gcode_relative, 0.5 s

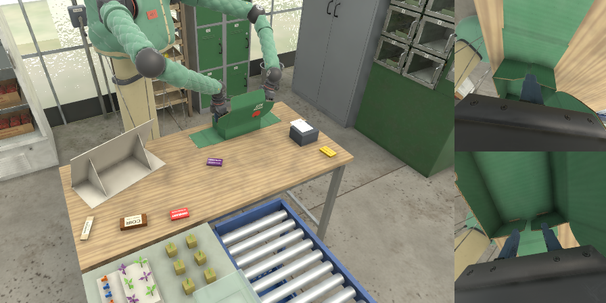R 608 -113 85, 1 0 -100, 85 -53 1, 45. L 748 126 97, -21 -35 -91, 86 -52 0, 0. Base. Camera 1424 -1438 1135, -39 67 -63, 87 50 0

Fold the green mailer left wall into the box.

T1 G91 G1 X0.1 Y-0.4 Z-0.2 A0.0 B0.0 C0.0 S47.3
T2 G91 G1 X-13.0 Y-21.6 Z4.1 A0.2 B-12.6 C-30.8 S41.5
